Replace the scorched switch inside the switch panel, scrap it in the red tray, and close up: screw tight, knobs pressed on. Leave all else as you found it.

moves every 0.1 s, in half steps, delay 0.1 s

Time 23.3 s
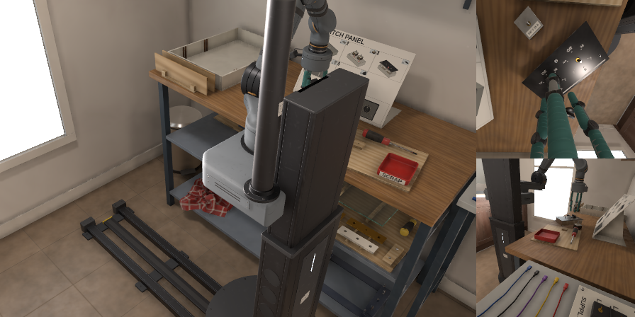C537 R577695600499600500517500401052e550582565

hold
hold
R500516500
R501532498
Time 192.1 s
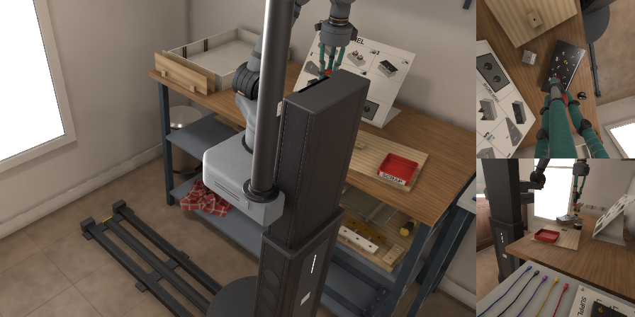C537 R588666593500600500478500402031e545579555

R500508500500394500500
R503508499500394500500
R502508501498394499500
R502508501498396499500
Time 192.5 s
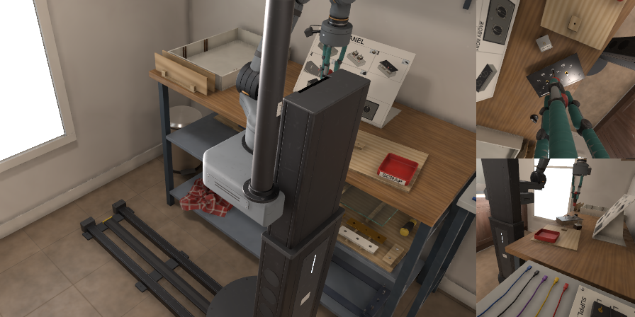C537 R588666593500600500563500423031e547578554

R500508500499396497500
R500508500501394498500
R502508501498394499500
R502508501498394499500
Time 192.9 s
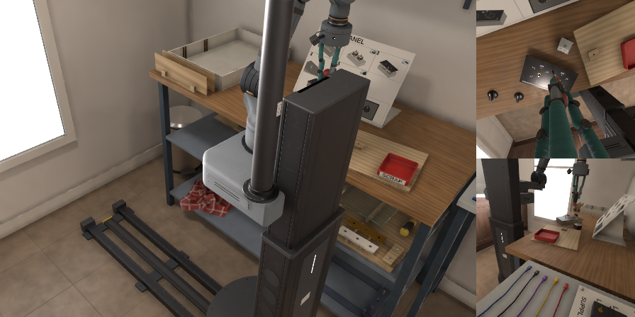C537 R587666593500600501598500482031e547577553

R502508501498394499500
R502508501501396498500
R502508501501396498500
R501508503499394497500e502500501
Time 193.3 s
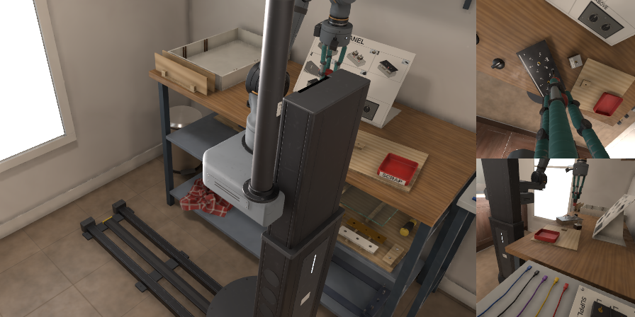C537 R587666593500600500582500557031e549576553

R501508503499400497500e501500503
R502508501501438498500
R502508501
hold
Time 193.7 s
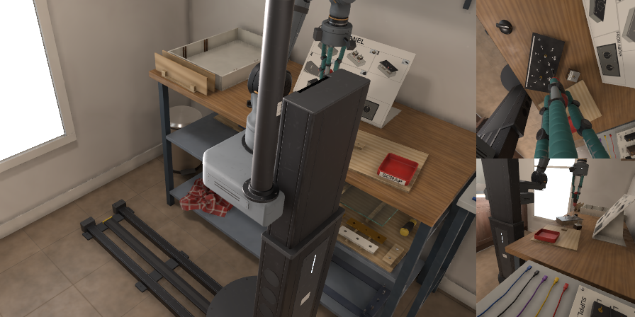C537 R588666593500600500538500592031e550575552

hold
R501492503
R501478503500506500500
R502478501500544500500
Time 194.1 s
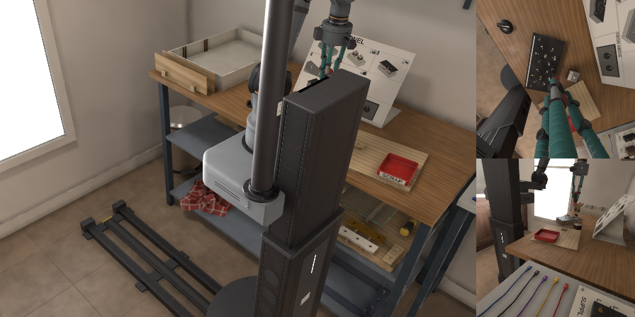C537 R588665593500600500538500592031e549575552

R501490498500584500500
R498498499500600500500
R500500500500602500500
R500500500500602500500
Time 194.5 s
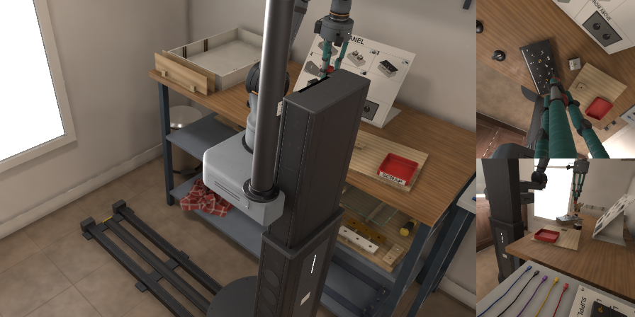C537 R588663593500600500585500552031e548575552

R500500500500604500500
R500500500500604500500
R500500500500602500500
R500500500500602500500
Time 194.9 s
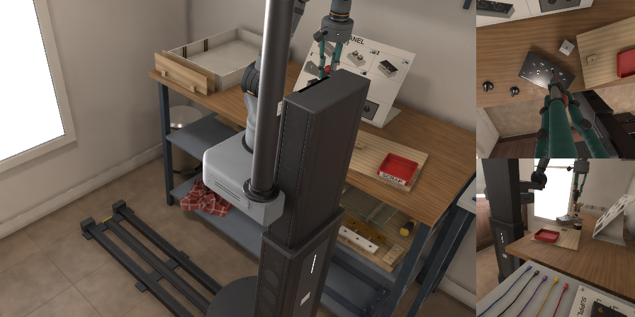C537 R588663593500600500597500476031e547576553

R500500500501604498500
R500500500501604498500
R498500499502604501500
R500500500502604501500
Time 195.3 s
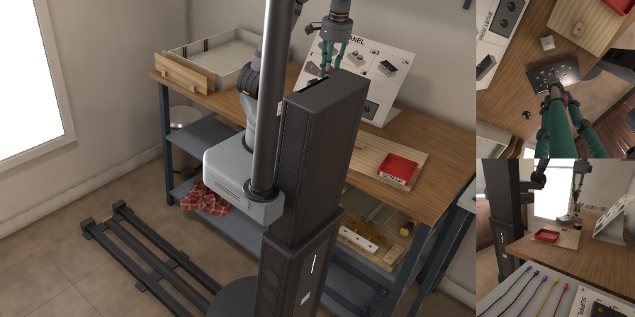C537 R588663593500600500551500414031e546577554

R500500500500604500500
R500500500500604500500
R500500500500604500500
R500500500500604500500
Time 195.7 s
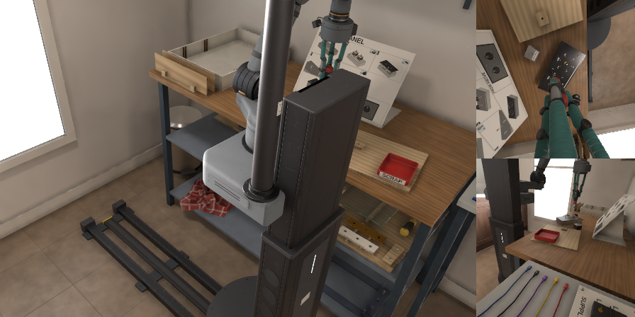C537 R588663593500600500473500404031e545578554

R501498498500604500500
R501500498500604500500
R500500500500604500500
R499500502500602500500
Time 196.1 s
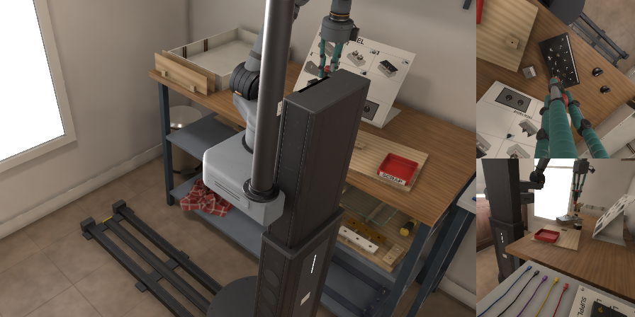C537 R588663593500600500412500452031e545580555

R500500500501604498500
R500500500500604500500
R500498500500596500500
R500498500500560500500
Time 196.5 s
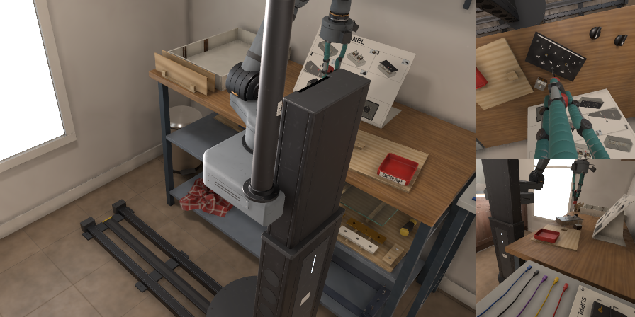C537 R588663593500600500407500537031e544581555

hold
R500500500500502500500
R500500500500500500500
hold
R500502500
R498506499
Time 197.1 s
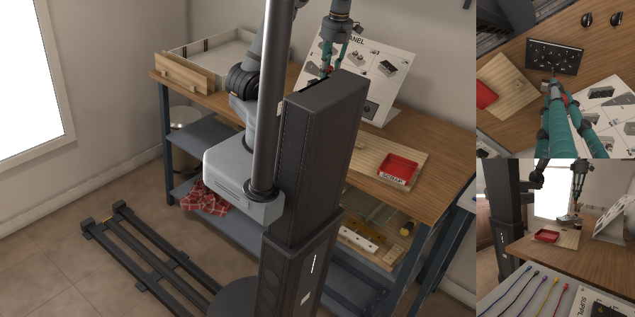C537 R588663593500600500411500545031e544581555

R496512501
R497518501
R500520500500494500500
R501514498500458500500
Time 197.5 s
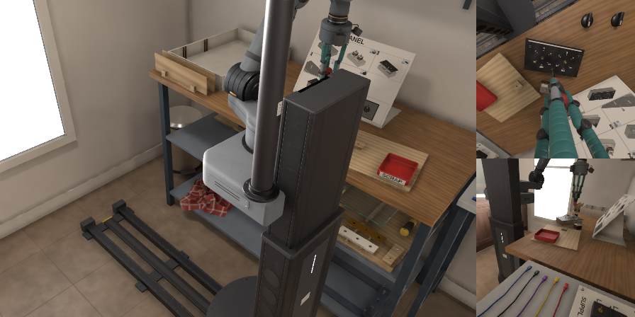C537 R587666593500600500411500545031e544582555

R500508500500416500500
R499508502500398500500
R499508502498394499500
R500508500500394500500
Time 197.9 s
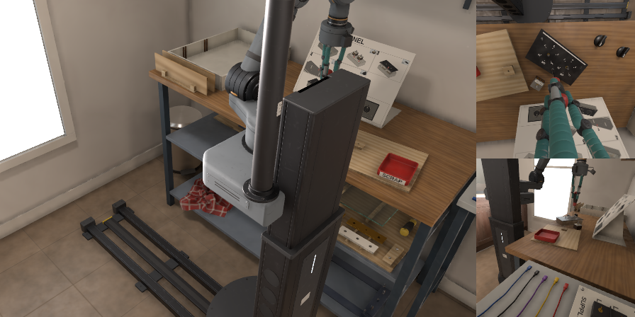C537 R587666593500600500400500495031e544581555

R500508500499396502500
R499508502497396501500
R499508502498394499500
R500508500500394500500
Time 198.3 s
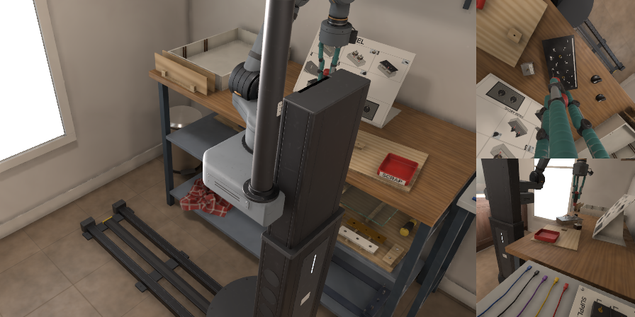C537 R587666593500600500434500425031e544580555

R500508500499394502500
R500508500497396501500
R500508500498394499500
R500508500500394500500
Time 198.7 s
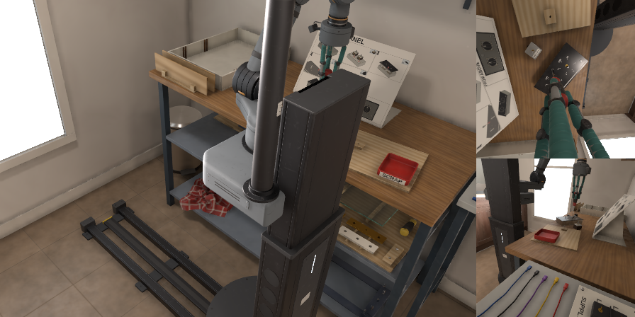C537 R587666593500600500518500402031e545578554

R500508500500394500500
R500508500497396501500
R499508502498396499500
R500508500498394499500e501502503
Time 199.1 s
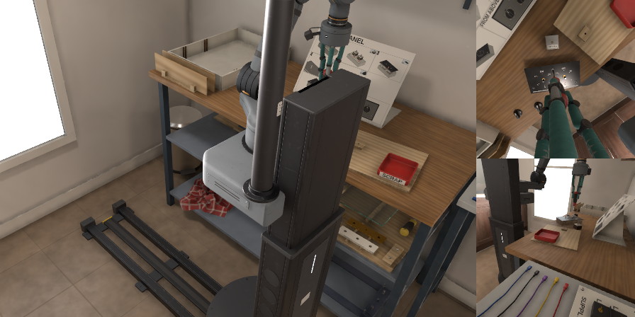C537 R587666593500600500577500437031e546577554

R500508500500394500500
R500508500498396499500
R501508503498394499500
R502508501498394499500
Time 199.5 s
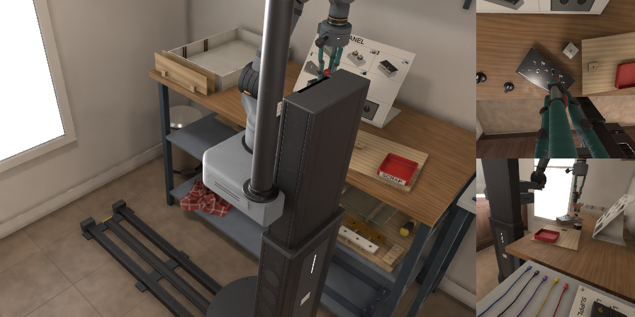C537 R587666593500600500598500521031e547577554

R500508500500396500500
R500508500500396500500
R499508502498402499500
R501508503498438499500
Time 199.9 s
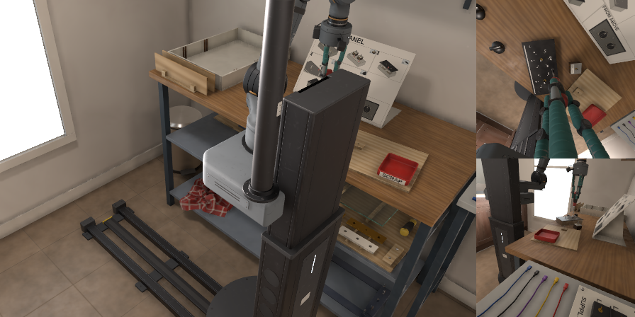C537 R587666593500600500562500579031e548576553

R500508500500478500500
R500508500
hold
R501506503
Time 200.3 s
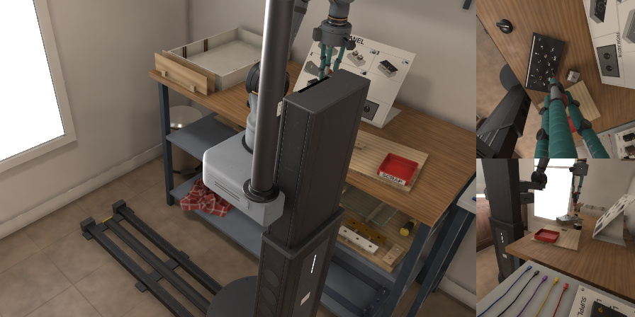C537 R587666593500600500538500593031e548576553

R501492503
R502478501500506500500
R500478500502544501500
R499490497502584501500
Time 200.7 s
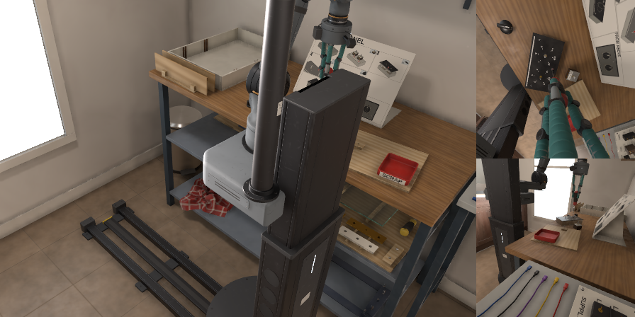C537 R587664593500600499540500592031e548575552

R500498500500600500500
R500500500500602500500
R500500500500602500500
R500500500500604500500
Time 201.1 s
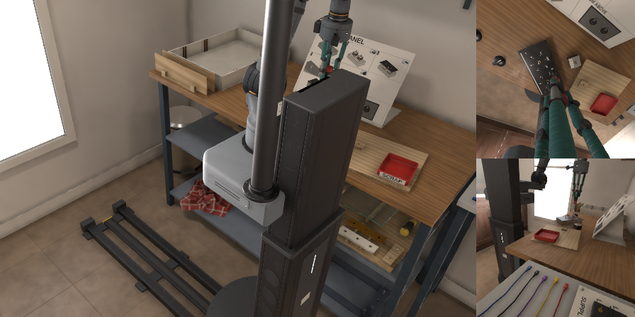C537 R587663593500600500594500535031e546576553

R500500500500604500500
R500500500502604501500
R500500500502604501500
R500500500500604500500
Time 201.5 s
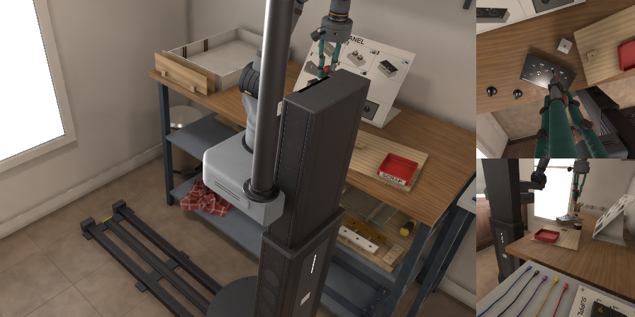C537 R587663593500600500590500457031e546577554

R500500500500604500500
R500500500500602500500
R500500500500602500500
R500500500500604500500
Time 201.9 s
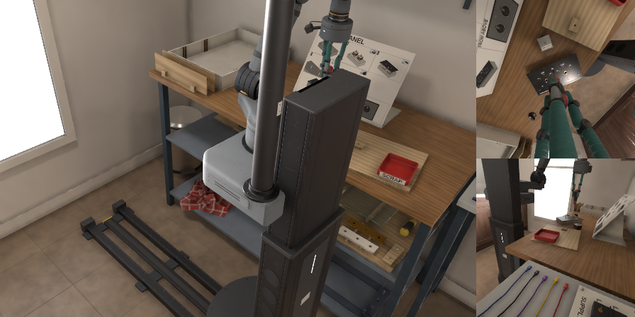C537 R587663593500600500542500409031e545578554

R500500500500604500500
R500498500501604498500
R500498500501604498500
R501500498500604500500
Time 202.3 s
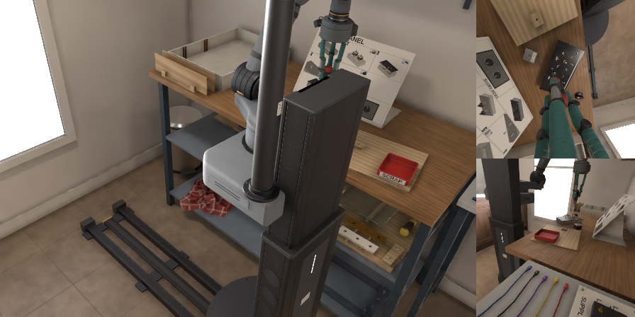C537 R587663593500600500464500407031e544579555

R500500500502604501500
R500500500500604500500
R500500500500604500500
R500500500500604500500
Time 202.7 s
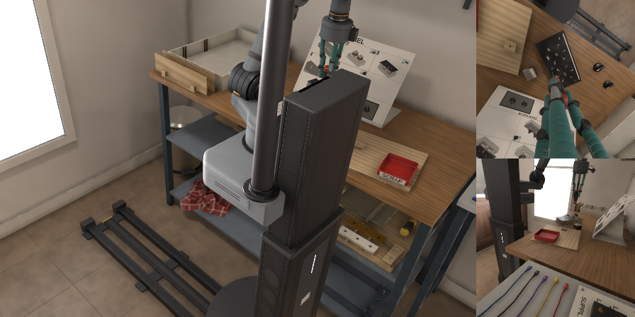C537 R587663593500600500408500461031e544580555

R500500500500604500500
R500500500500596500500
R498500499500558500500
R500500500500520500500
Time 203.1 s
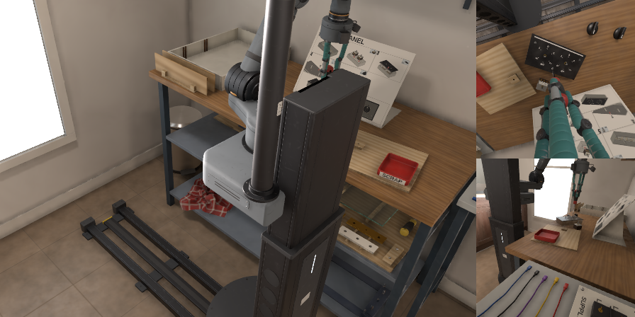C537 R587663593500600500407500537031e544581555

hold
hold
R500506500500500500500
R501512498
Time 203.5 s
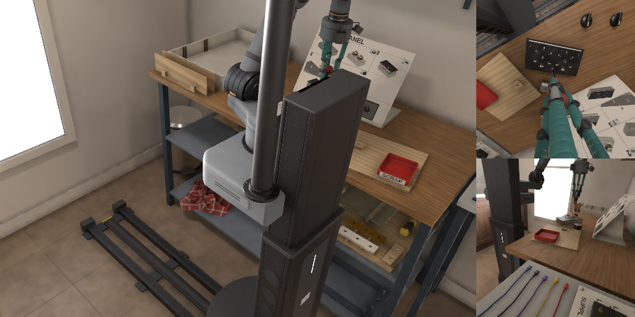C537 R587663593500600500411500545031e544582555

R500518500
R500520500500494500500
R500512500500456500500
R500510500500416500500
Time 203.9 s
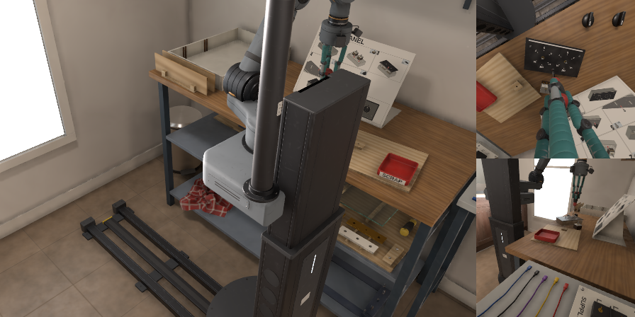C537 R587666593500600500410500544031e544582556

R499510502500398500500
R499508502500396500500
R500508500500396500500
R500508500500394500500
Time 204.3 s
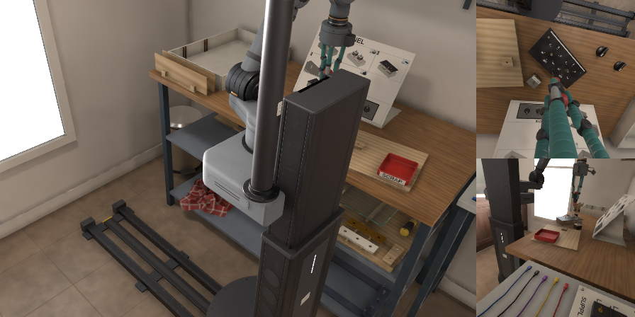C537 R587666593500600500403500475031e544581555

R500508500500394500500
R499508502498396499500
R499508502498396499500
R500508500498394499500
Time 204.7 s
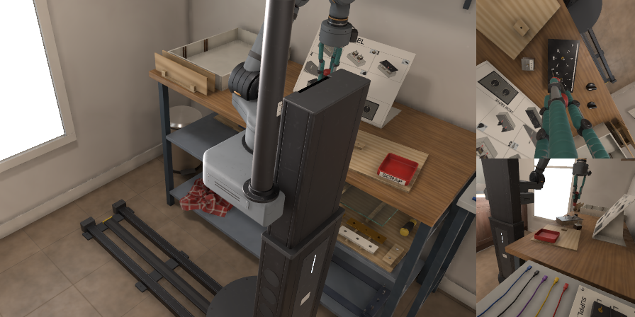C537 R587666593500600500451500413031e544580555

R500508500499394502500
R502508501499394502500
R500508500498394499500
R500508500498396499500e499502502
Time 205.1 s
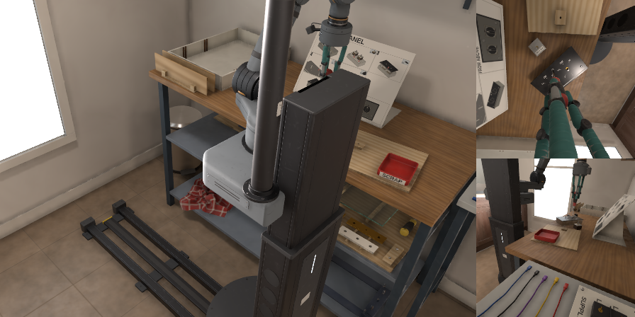C537 R587666593500600500528500404031e545579555

R500508500498396499500
R500508500498394499500
R502508501498394499500
R503508499498394499500
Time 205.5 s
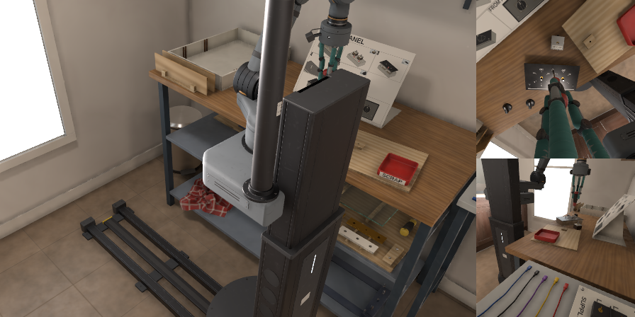C537 R587666593500600500593500462031e546578554

R501508498500396500500
R500508500498396499500
R501508503498394499500
R502508501498394499500
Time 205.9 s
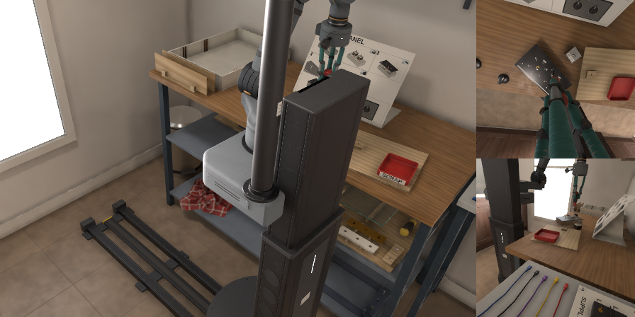C537 R587666593500600500592500540031e547577554

R500508500500396500500
R500508500500402500500
R500508500500438500500
hold
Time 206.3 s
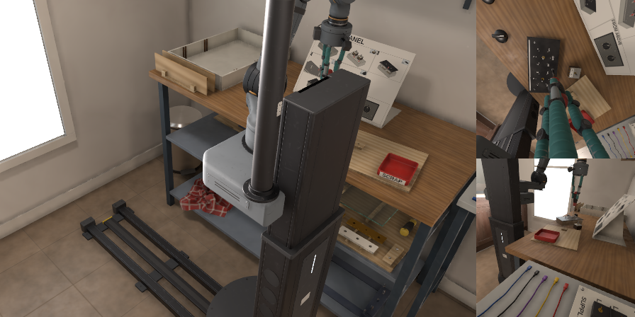C537 R587666593500600500541500591031e548576553

hold
hold
R501496503
R502482501
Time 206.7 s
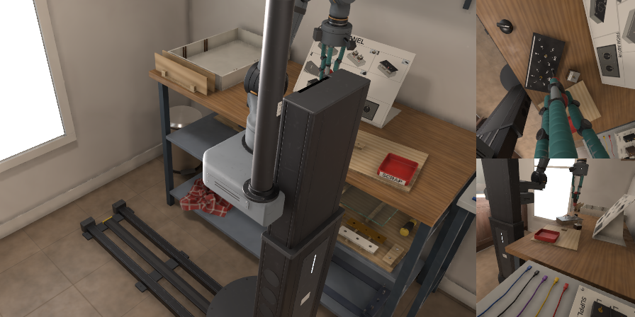C537 R587666593500600500538500593031e548576553

R505462498500506500500
R513454487501518498500
R537470466500548500500
R561490445499580502500
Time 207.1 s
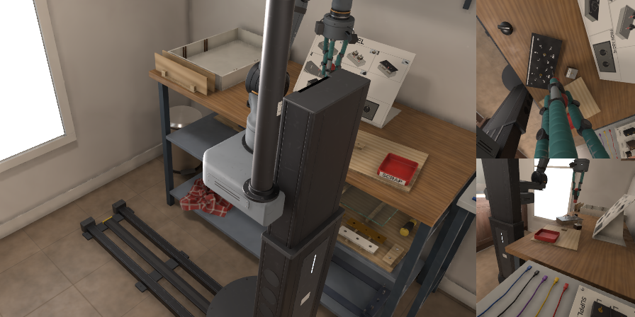C537 R589659592501600500544500590031e548575551

R573500434499594502500
R575500435500594500500
R570502439499590497500
R564508444496582494500
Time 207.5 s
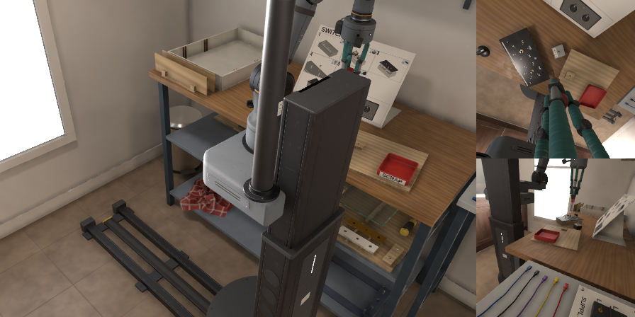C537 R604658579499600500590500544031e555575548

R553522457491562490500
R540534471487542487500
R522544484491522490500
R508544494496508494500
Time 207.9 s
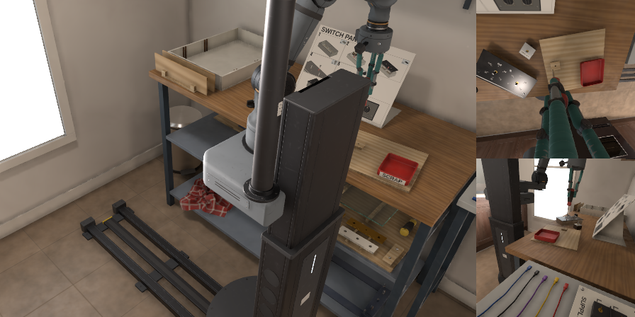C537 R616663569504600494600495496031e561578548

R503526499
hold
hold
hold
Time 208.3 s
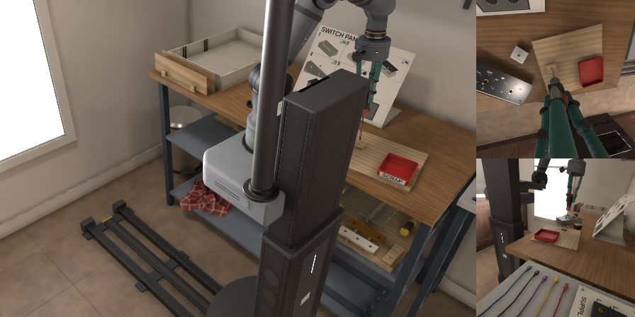C537 R617669568507599491599493492031e562579549

hold
R497506501
R497510501498500499500
R498510499
R498510499
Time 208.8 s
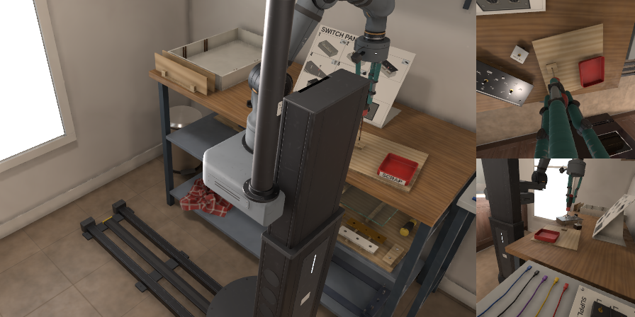C537 R616670568507599491599493492031e562579549

R498512499
R500512500
R500512500
R500512500
